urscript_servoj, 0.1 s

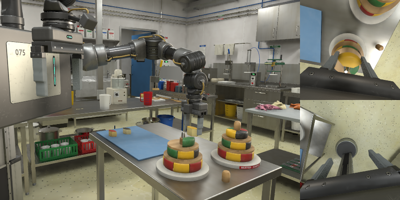R joints 134 30 -92 136 -74 40 -159, 347 -172 382, 0 0 -100, 0 -100 0, 110. L joints 106 39 -120 84 -71 14 5, 578 373 162, 0 0 -100, 77 -64 0, 64. Torso joints 796. Base. Camera 680 -618 439, -28 95 -15, 96 29 2
servoj([2.3307, 0.5209, -1.6024, 2.3679, -1.2986, 0.7008, -2.7757]) # right
rq_move(0) # right
servoj([1.8477, 0.6820, -2.1020, 1.4663, -1.2384, 0.2513, 0.0801]) # left
rq_move(106) # left
set_torso([0.796])
set_base([0.000, 0.000, 0.0000])

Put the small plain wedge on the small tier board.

servoj([1.8058, 0.6837, -2.0984, 1.4746, -1.2089, 0.2185, 0.0938]) # left
rq_move(115) # left
set_base([0.000, 0.000, -0.0001])
